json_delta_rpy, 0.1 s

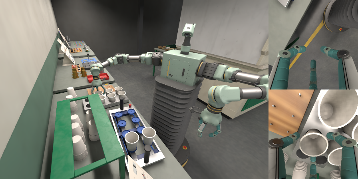R 453 -570 95, -1 0 -100, 42 91 0, 84, tips 0 -50 147, 44 25 146, -43 25 146. L 391 320 193, 0 0 -100, -72 -69 0, 48, tips 0 32 146, 27 -16 147, -28 -16 147. Base. Camera 992 335 708, -66 -57 -49, -66 75 2

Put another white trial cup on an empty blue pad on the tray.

{"right": {"position": {"x": -0.1, "y": -0.3, "z": -1.5}, "grip": 0.43, "thumb": {"thumb_x": 0.0, "thumb_y": 2.0, "thumb_z": 0.0}, "index": {"index_x": -1.1, "index_y": -0.9, "index_z": 0.0}, "middle": {"middle_x": 1.1, "middle_y": -0.9, "middle_z": 0.0}}}
